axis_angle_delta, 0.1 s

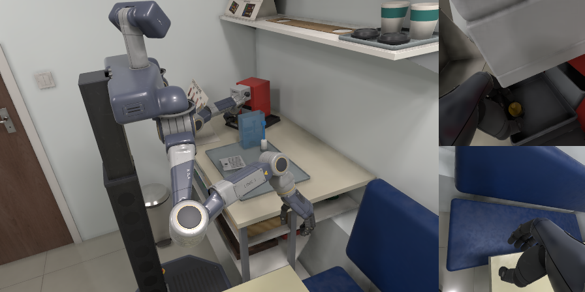R 365 -403 114, -22 11 -97, 79 -56 -25, 44, tips 15 17 124, 21 76 126, 4 77 125, -12 77 122, -27 79 109. L 567 555 39, 33 13 -93, 36 -93 0, 20, tips 15 -22 124, 15 -72 125, 6 -43 71, -10 -40 61, -21 -39 56. Base. Camera -51 -1045 827, 26 84 -48, 94 -34 -9

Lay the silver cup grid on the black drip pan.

right position: 0.0 0.0 0.0; gripper: 4.5; thumb: 0.0 0.0 0.0; index: 0.0 0.1 0.0; middle: 0.0 0.0 0.0; ring: 0.0 0.0 0.0; little: 0.0 0.0 0.0
left position: -0.3 -0.1 0.8; thumb: 0.0 0.0 0.0; index: 0.0 0.0 0.0; middle: 0.0 0.0 0.2; ring: 0.0 0.0 0.4; little: 0.0 0.0 0.2
base: 0.0 0.0 0.0
